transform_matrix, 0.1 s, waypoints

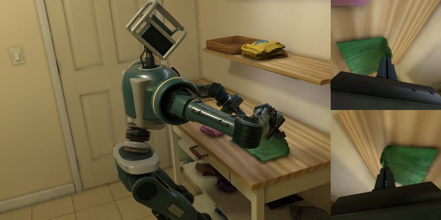R 493 -228 881, 58 35 -74, -78 -2 -63, 4. L 483 -1 884, 59 -36 -72, 77 1 63, 3. Base. Camera -376 -1358 1524, 30 89 -33, 93 -35 -9
right matrix: 0.237 -0.780 0.579 0.493 -0.936 -0.024 0.352 -0.228 -0.261 -0.625 -0.736 0.881; gripper: 0.004
left matrix: 0.215 0.775 0.595 0.483 0.934 0.015 -0.357 -0.001 -0.285 0.632 -0.720 0.884; gripper: 0.003
base: 0.000 0.000 0.000

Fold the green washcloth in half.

right matrix: 0.240 -0.776 0.583 0.470 -0.935 -0.024 0.353 -0.229 -0.260 -0.630 -0.732 0.860; gripper: 0.000
left matrix: 0.223 0.756 0.615 0.459 0.935 0.011 -0.353 -0.003 -0.274 0.654 -0.705 0.863; gripper: 0.000
base: 0.000 -0.001 0.000
